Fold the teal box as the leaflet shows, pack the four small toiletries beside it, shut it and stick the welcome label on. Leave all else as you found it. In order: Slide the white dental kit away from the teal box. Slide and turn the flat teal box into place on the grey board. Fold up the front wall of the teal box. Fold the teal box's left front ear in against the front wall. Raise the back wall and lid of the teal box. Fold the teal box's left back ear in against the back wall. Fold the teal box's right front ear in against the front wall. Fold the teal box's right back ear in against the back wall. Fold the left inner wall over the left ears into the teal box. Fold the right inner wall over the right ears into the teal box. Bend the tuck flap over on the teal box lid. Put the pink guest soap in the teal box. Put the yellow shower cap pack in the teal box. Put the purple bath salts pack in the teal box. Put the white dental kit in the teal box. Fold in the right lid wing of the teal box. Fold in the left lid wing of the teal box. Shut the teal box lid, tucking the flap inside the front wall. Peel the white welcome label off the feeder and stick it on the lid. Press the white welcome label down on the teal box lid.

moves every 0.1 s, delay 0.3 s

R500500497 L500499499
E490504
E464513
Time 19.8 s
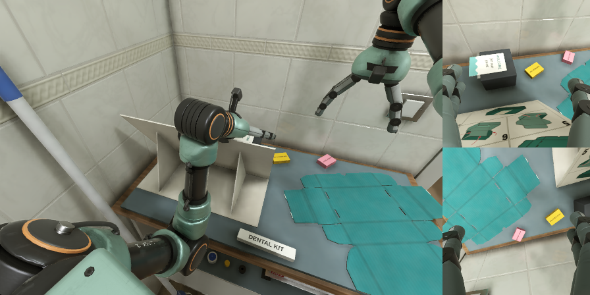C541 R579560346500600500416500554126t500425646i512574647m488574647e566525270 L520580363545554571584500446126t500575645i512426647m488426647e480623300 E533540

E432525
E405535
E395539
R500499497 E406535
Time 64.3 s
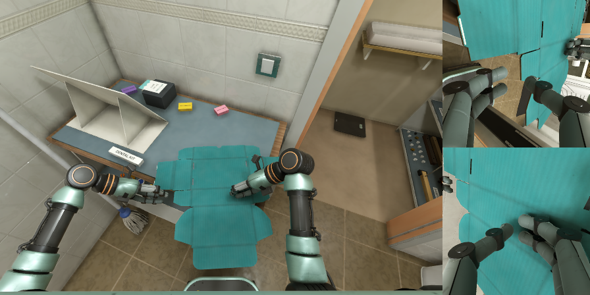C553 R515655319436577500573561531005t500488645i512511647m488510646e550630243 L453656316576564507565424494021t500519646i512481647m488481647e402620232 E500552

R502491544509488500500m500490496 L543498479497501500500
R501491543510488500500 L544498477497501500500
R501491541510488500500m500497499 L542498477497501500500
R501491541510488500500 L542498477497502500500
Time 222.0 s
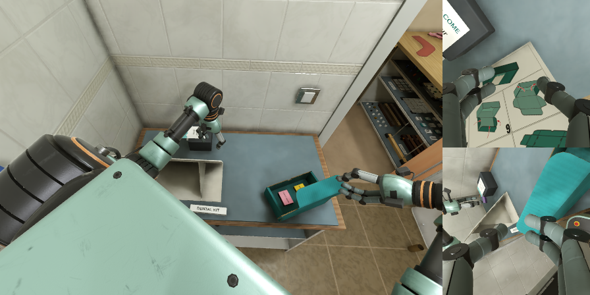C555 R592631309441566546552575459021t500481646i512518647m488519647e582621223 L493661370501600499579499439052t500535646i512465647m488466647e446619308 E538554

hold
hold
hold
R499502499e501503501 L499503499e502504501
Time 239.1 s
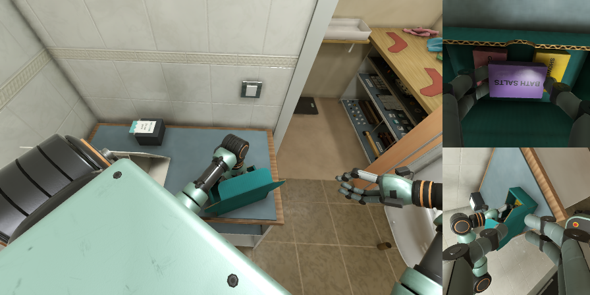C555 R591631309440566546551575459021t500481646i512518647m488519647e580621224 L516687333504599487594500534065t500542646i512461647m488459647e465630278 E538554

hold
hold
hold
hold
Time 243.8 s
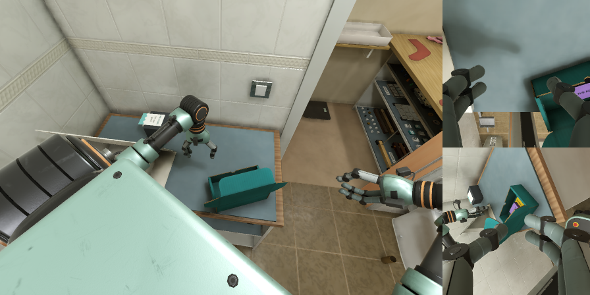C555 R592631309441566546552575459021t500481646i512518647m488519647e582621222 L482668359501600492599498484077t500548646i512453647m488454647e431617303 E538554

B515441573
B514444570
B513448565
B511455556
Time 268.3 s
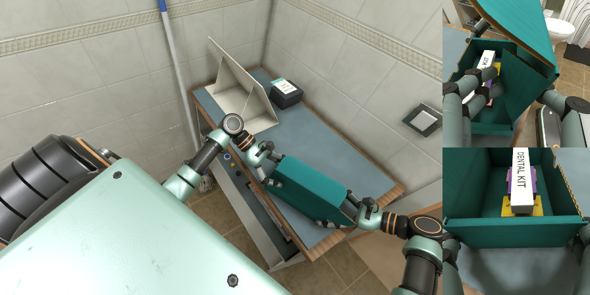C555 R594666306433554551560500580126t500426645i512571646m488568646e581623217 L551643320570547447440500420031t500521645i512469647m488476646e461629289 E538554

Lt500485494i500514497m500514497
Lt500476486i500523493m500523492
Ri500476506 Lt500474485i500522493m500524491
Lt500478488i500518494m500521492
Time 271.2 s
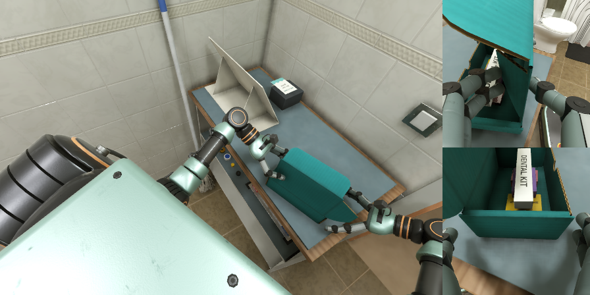C555 R600662302433554551561500579126t500417640i512581642m488581643e584622214 L554643327569549447439500420037t500526645i512470646m488474646e465627294 E538554

R503495496 L494501506501500501500t500519502i500478498m500472499
Lt500515501i500476493m500472494
Lt500521492i500474487m500474488
Li500484491m500484491
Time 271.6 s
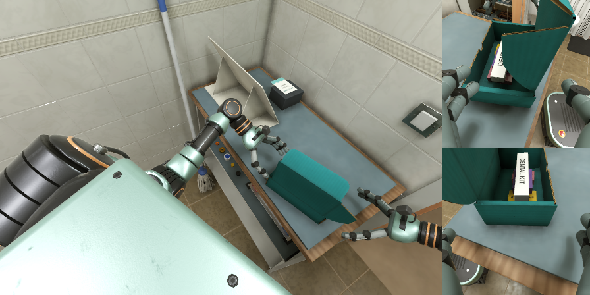C555 R607656296433554551561500580126t500416640i512583641m488583642e590620209 L549646337568553449439500420113t500567643i512434646m488440647e463624302 E538554

R499499500 L500499499i500494496m500491494
L500499499i500501500
L500499498
R499499500
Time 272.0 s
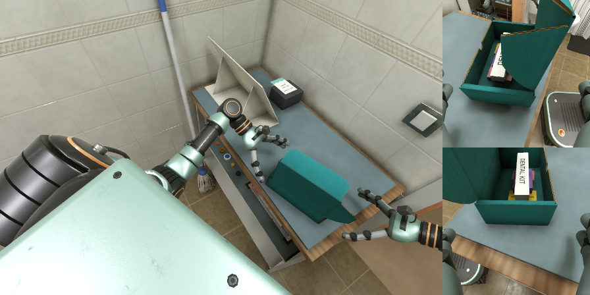C555 R607656296433554551561500580126t500416640i512583641m488583641e590620209 L549646337567553449439500420126t500587638i512409636m488413638e463624303 E538554

L500499499
hold
hold
R499496491497502499500t500509505i500490505m500492505 L497507503
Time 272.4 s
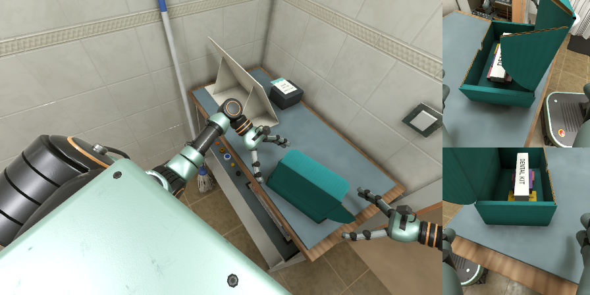C555 R607656297433554551561500580126t500416640i512583641m488583641e590620210 L549646336567553449439500420126t500590636i512411637m488411637e463624302 E538554

R499493483493503499500t500513505i500487505m500488505 L496515506
R498492479492504498500i500487505m500488505 L495519508501500501500
R498492480492504498500t500508502i500491502m500489502 L495519508
R498493480492504499500t500503501i500487501m500487501 L496519508
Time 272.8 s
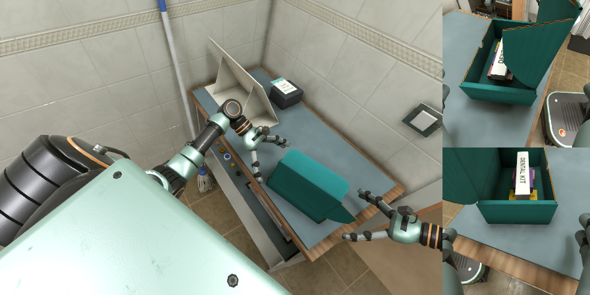C555 R607656295434556551562501579126t500417641i512582642m488582642e590621208 L549647337567553448439500420126t500590636i512411637m488411637e463623302 E538554

R498493481492504499500i500488500m500488500 L498518506
R495493481492504499500t500503500i500489500m500489500 L501515502
R492493481492504498500t500510500i500489500m500489500 L504511498501500501500
R489493481493505498500t500511500i500489500m500489500 L506508495
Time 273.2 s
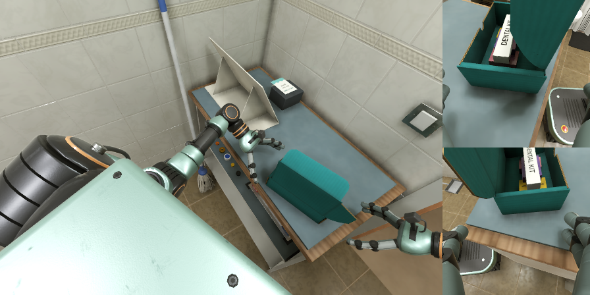C555 R606653286439564547567510574117t500430646i512564647m488564647e590622200 L547657341567554449439500421126t500590636i512411637m488411637e464623305 E538554

R486494481493505498500t500510500i500489500m500489500 L507506494
R485494481493505498500t500509500i500489500m500489500 L507506493
R485494481493504498500t500508500i500488500m500488500 L507505494
R485494482493504498500t500509500i500488500m500488500 L504503496
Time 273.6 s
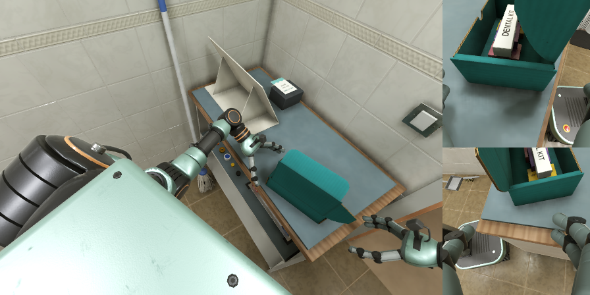C555 R603650278445571543573516567094t500439646i512551647m488551647e588622191 L549662341566554449439500421126t500590636i512411637m488411637e466622304 E538554

R484494483493505498500t500510500i500488500m500488500
R484494488493505498500t500510500i500490500m500490500
R483494494493505498500t500510500i500495500m500495500
R482496503493505498500t500509500i500496500m500496500
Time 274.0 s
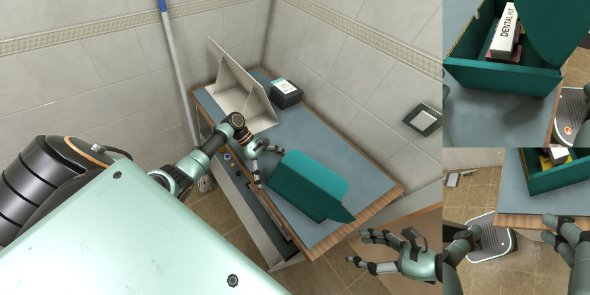C555 R597648270450577539578520560071t500449646i512537647m488537647e586623182 L552664339566555449439500421126t500590636i512411637m488411637e468623303 E538554

R482496509493504498500t500511500
R488497508496503499500t500502499i500497499m500497499 L499499500
Rt500512497i500489497m500489497
R500499498500500500500t500505500i500500499m500500499
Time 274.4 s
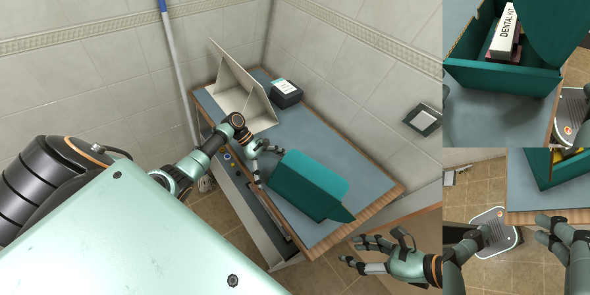C555 R590647269455583534583523551052t500461646i512530647m488530647e580625183 L552664339566555449439500421126t500590636i512411637m488411637e468623303 E538554

Rt500511498i500494499m500494499
R499499499t500500501i500505502m500505502 L500499500
R497499500500502500500i500504501m500504501 L505500504500504500500
R494499500500504500500 L511502507500507500500
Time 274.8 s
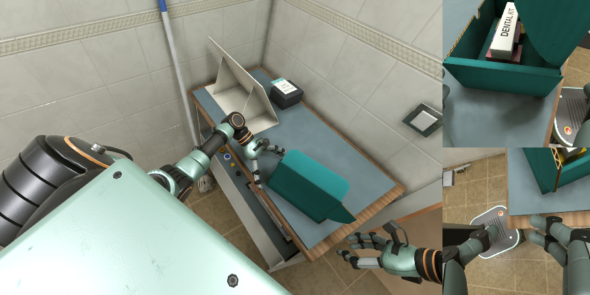C555 R588646270457584533584524549037t500470645i512525645m488525645e576627188 L552664339566555449439500421126t500590636i512411637m488411637e469623303 E538554

R493499499500505499500 L514504502500506500500
R494499498500505499500 L512506496500503500500
R496499498500504500500 L507503495
R498499498 L501500497
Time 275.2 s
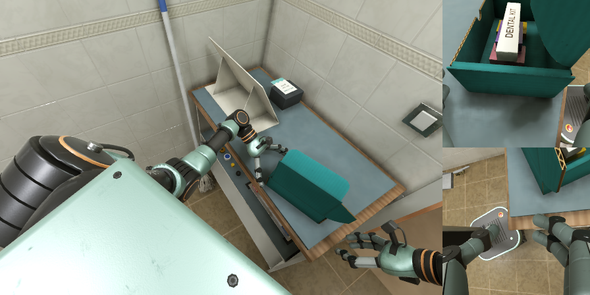C555 R587646270458584535586524546041t500470645i512528646m488528646e574628187 L555665340563554445434500425126t500590636i512411637m488411637e474620306 E538554

hold
hold
hold
hold
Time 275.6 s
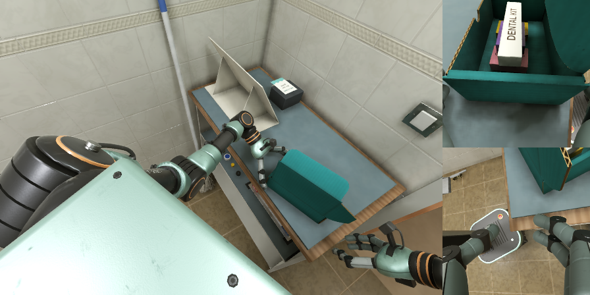C555 R585646270460584536588524542042t500470645i512529646m488529646e572628186 L558666339562554444433500426126t500590636i512411637m488411637e477619307 E538554

hold
L499499500
R499500499
L499499500
hold
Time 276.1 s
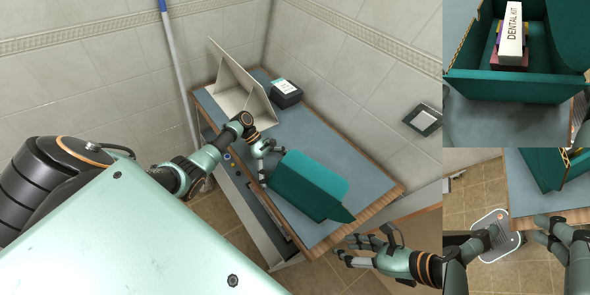C555 R585646270460584536588524542042t500470645i512529646m488529646e572628186 L557666339562554444433500426126t500590636i512411637m488411637e477619307 E538554

hold
R498499501501499500500 Lt500493505i500507505m500507505
R496500503502499501500 Lt500489508i500511508m500511508
R496501505502499501500 Lt500489507i500511507m500511507
R496501505502499501500 Lt500489506i500511506m500512506
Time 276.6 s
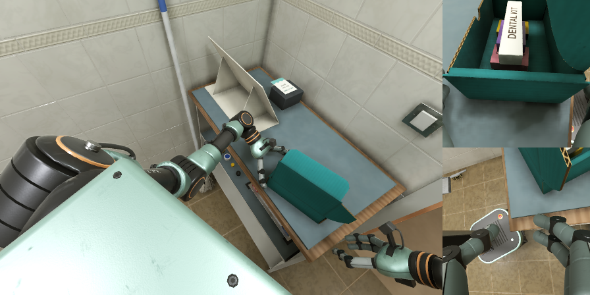C555 R585646270460584536588524542042t500470645i512529646m488529646e572628186 L557666340562554444433500426126t500590636i512411637m488411637e477619307 E538554

R495501505502498501500 Lt500490504i500512504m500513504
R495501505503498501500 Lt500492502i500499499m500511502
R496500505 Lt500506497i500497499m500512501
R498500505502499501500 Lt500494502i500505502m500509503
